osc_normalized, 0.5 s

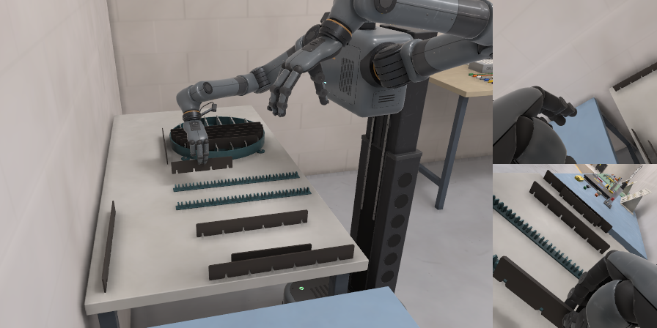R 557 -142 90, 0 4 -100, 6 100 4, 0, tips 16 40 123, 24 55 124, 6 54 124, -13 42 57. L 470 415 454, 0 1 -100, -100 -9 -1, 96, tips 17 13 122, 29 -106 123, 6 -107 125, -18 -107 121. Base. Camera 850 1177 725, -29 -85 -44, -94 33 0

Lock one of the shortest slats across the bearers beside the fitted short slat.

[0.004, -0.003, 0.114, 0.004, -0.001, 0.005, 1.00, 0.000, 0.000, 0.000, 0.000, 0.000, 0.000, 0.000, 0.000, 0.000, 0.000, 0.000, 0.000, 0.000, 0.000, 0.000, 0.000, 0.000, 0.000, -1.00, 0.000, 0.000, 0.000, 0.000, 0.000, 0.000, 0.000, 0.000, 0.000, 0.000, 0.000, 0.000, 0.000, 0.000, 0.000]
